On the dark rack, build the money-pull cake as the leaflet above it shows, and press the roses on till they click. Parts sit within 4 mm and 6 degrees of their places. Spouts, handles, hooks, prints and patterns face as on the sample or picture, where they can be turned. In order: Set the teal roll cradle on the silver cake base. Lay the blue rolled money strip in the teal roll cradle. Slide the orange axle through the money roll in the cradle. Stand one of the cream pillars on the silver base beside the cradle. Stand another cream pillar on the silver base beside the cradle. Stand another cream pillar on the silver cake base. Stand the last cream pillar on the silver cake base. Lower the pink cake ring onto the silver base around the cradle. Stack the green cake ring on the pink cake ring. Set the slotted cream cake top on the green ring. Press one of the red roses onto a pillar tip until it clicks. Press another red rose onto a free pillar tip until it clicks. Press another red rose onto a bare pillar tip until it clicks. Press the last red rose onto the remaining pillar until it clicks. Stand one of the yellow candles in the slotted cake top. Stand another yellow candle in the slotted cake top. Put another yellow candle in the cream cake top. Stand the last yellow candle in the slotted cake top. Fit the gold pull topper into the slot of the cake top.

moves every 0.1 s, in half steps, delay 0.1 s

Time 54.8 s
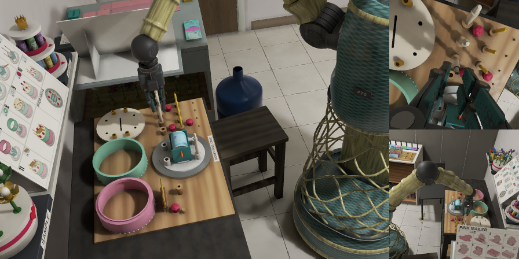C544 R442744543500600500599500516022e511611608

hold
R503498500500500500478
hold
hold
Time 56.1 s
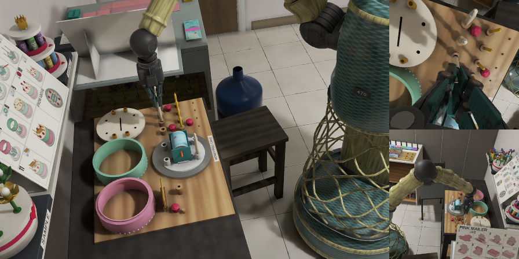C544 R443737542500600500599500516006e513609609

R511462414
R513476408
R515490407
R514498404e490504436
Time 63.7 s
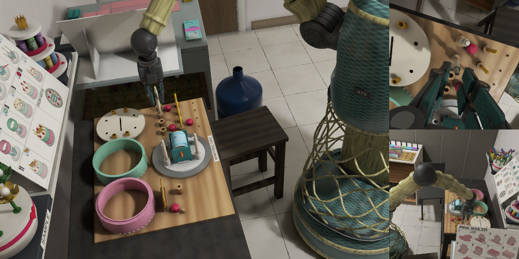C544 R441744554500600500599500515022e512611615

hold
hold
hold
hold
R503492500
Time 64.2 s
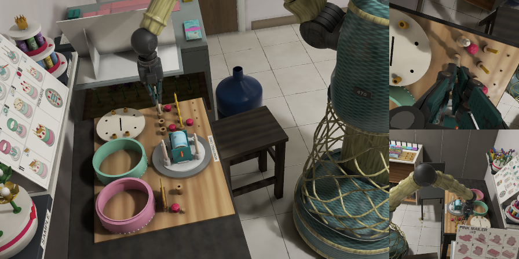C544 R440744554500600499599500515006e512611615

R503482500
R501468498
R500452500
R500428500e543462481
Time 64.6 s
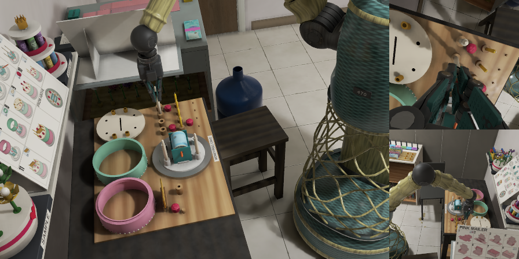C544 R441741554500600499599501515006e514610616

R505406497e568438440
R516400482503500500500e579434418
R529408464e578444416
R543440444e560460430
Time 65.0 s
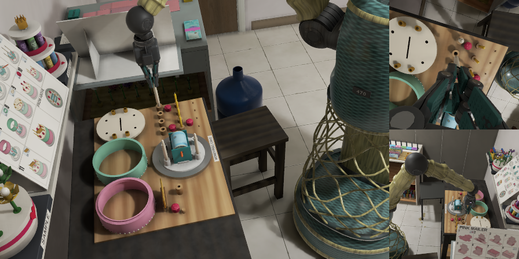C544 R441723553500600499599500515006e528599607

R554474428e541474446
R561496420e532482454
R565500416e529486454
R568500416
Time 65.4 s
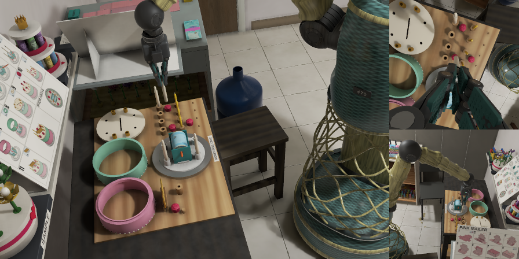C544 R452714538499600500599501515006e539592593

R565504416
R560522422
R553542430
R540562447
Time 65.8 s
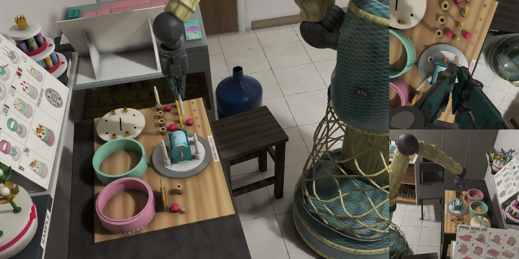C544 R466716520499600501599501515006e545590581

R525570468
R510560485
R504542495
R502518501
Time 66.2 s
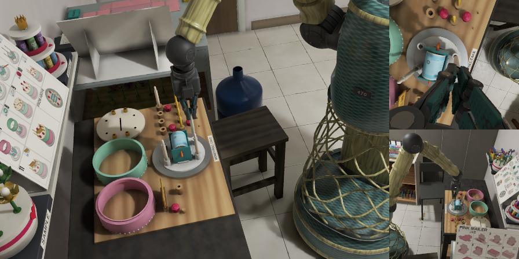C544 R473730512500600501599500515006e541592572

R502504501
hold
hold
hold
R500502500
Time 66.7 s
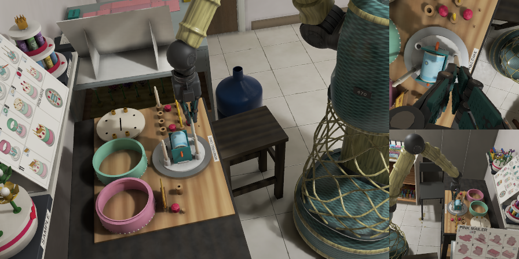C544 R473732512500600500599500515006e539593571

R500506500499500502500
R500510500
R503510500
R501510498
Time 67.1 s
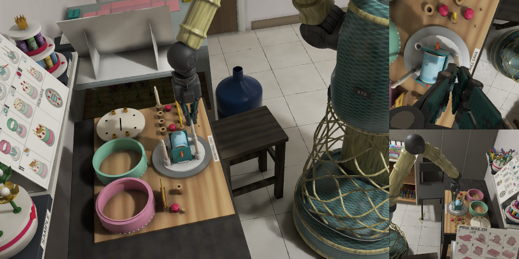C544 R473734512499600499599501515006e539593571

R500510500
R500512500
R500512500
R500514500
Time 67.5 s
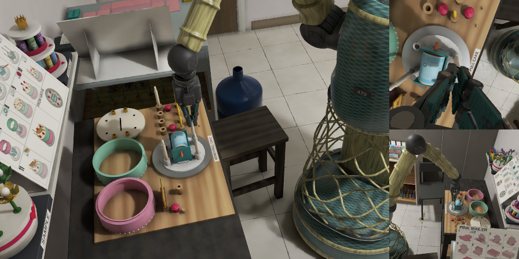C544 R473736512499600499599501515006e538594570

R500516500
R500516500
R500518500
R500518500
